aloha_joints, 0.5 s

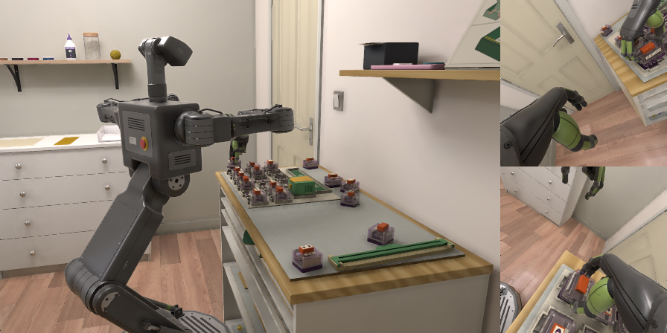R joints 91 13 -95 90 87 -55 19, 446 100 931, -15 -5 -99, 47 88 -12, 53, tips 15 12 124, 24 80 125, 6 79 125, -10 43 56, -22 41 51. L joints 105 89 -97 119 87 -61 11, 422 361 1000, 0 0 -100, -94 34 0, 60, tips 15 -9 125, 24 -84 125, 7 -84 126, -10 -41 66, -21 -39 59. Torso joints 395. Base. Camera -673 -1222 1339, 66 71 -24, 73 -68 -1
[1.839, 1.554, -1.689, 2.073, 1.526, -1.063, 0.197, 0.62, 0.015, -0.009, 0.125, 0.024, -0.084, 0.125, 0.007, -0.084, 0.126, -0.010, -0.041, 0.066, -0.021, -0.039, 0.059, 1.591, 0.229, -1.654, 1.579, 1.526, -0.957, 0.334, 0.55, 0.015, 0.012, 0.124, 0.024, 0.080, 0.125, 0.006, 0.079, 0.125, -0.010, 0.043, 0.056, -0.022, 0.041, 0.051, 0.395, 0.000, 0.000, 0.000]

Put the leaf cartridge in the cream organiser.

[1.839, 1.555, -1.690, 2.073, 1.526, -1.062, 0.195, 0.62, 0.015, -0.010, 0.125, 0.024, -0.084, 0.125, 0.007, -0.084, 0.126, -0.010, -0.041, 0.065, -0.021, -0.039, 0.059, 1.588, 0.235, -1.656, 1.588, 1.518, -0.952, 0.338, 0.39, 0.015, 0.032, 0.121, 0.023, 0.071, 0.124, 0.006, 0.068, 0.123, -0.010, 0.044, 0.056, -0.021, 0.041, 0.051, 0.395, 0.000, 0.000, 0.000]
